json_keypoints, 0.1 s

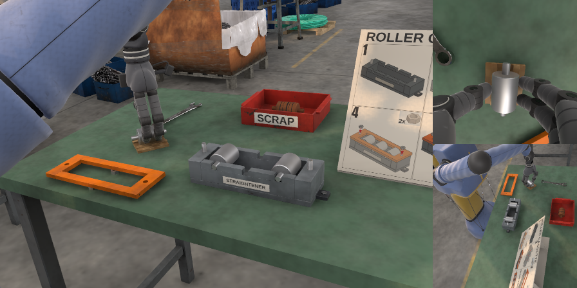R 646 134 893, 0 0 -100, -41 -91 0, 39, tips 0 -31 177, 15 30 178, -15 30 178. Base. Camera 63 -713 1306, 63 65 -42, 69 -72 -8
{"arm": {"points": [646.1, 134.0, 1012.5, 657.8, 160.4, 892.4, 633.7, 106.9, 892.6], "thumb": [0.0, -31.3, 176.6], "index": [15.2, 29.8, 178.3], "middle": [-15.2, 29.9, 178.3]}, "base": [0.0, 0.0, 0.000]}

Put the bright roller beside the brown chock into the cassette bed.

{"arm": {"points": [646.1, 134.3, 1012.3, 654.1, 152.2, 892.2, 637.6, 115.7, 892.4], "thumb": [0.0, -3.6, 166.3], "index": [15.2, 8.7, 171.2], "middle": [-15.2, 7.9, 171.1]}}
